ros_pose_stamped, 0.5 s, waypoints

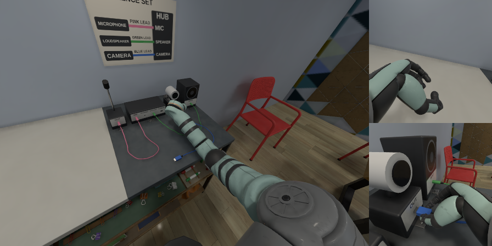R 700 -402 46, 73 -3 -69, -4 -100 1, 5, tips 13 27 104, 13 51 106, 6 38 53. L 476 357 171, 41 -71 -58, -87 -49 -1, 13, tips 14 -21 90, 14 -58 92, 5 -37 62. Base. Head -34 32. Camera 170 -49 492, 59 -47 -66, -55 -83 11
right_pose: {position: {x: 0.7003, y: -0.4019, z: 0.0460}, orientation: {x: 0.918, y: -0.017, z: 0.396, w: 0.010}}
right_gripper: {position: 0.0052}
right_thumb: {thumb_x: 0.0127, thumb_y: 0.0265, thumb_z: 0.1043}
right_index: {index_x: 0.0131, index_y: 0.0511, index_z: 0.1056}
right_middle: {middle_x: 0.0058, middle_y: 0.0375, middle_z: 0.0534}
left_pose: {position: {x: 0.4757, y: 0.3569, z: 0.1714}, orientation: {x: 0.767, y: -0.449, z: 0.397, w: 0.228}}
left_gripper: {position: 0.0134}
left_thumb: {thumb_x: 0.0136, thumb_y: -0.0213, thumb_z: 0.0903}
left_index: {index_x: 0.0141, index_y: -0.0579, index_z: 0.0917}
left_middle: {middle_x: 0.0054, middle_y: -0.0366, middle_z: 0.0622}
base: {forward: 0.0000, left: 0.0000, turn_left: 0.000}
head: {pan: -0.591, tilt: 0.558}

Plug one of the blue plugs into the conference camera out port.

right_pose: {position: {x: 0.6890, y: -0.4013, z: 0.0458}, orientation: {x: 0.918, y: -0.016, z: 0.396, w: 0.010}}
right_gripper: {position: 0.0000}
right_thumb: {thumb_x: 0.0141, thumb_y: 0.0331, thumb_z: 0.1025}
right_index: {index_x: 0.0139, index_y: 0.0433, index_z: 0.1035}
right_middle: {middle_x: 0.0057, middle_y: 0.0375, middle_z: 0.0531}
left_pose: {position: {x: 0.4763, y: 0.3569, z: 0.1711}, orientation: {x: 0.767, y: -0.449, z: 0.397, w: 0.228}}
left_gripper: {position: 0.0136}
left_index: {index_x: 0.0140, index_y: -0.0578, index_z: 0.0917}
left_middle: {middle_x: 0.0054, middle_y: -0.0368, middle_z: 0.0616}
base: {forward: 0.0001, left: 0.0001, turn_left: 0.000}
head: {pan: -0.588, tilt: 0.558}
